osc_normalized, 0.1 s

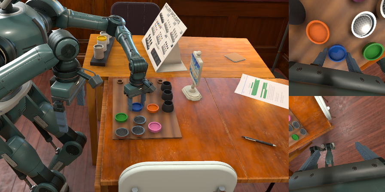R 400 -330 319, 1 0 -100, 0 -100 0, 110. L 488 126 28, 1 -1 -100, -69 -72 0, 55. Base. Camera 693 -911 838, -13 80 -58, 98 20 5

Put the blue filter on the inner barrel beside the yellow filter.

[0.000, 0.000, 0.000, 0.000, 0.000, 0.000, -1.00, 0.001, 0.001, 0.011, 0.000, 0.000, 0.000, 0.11, 0.000, 0.000, 0.000]
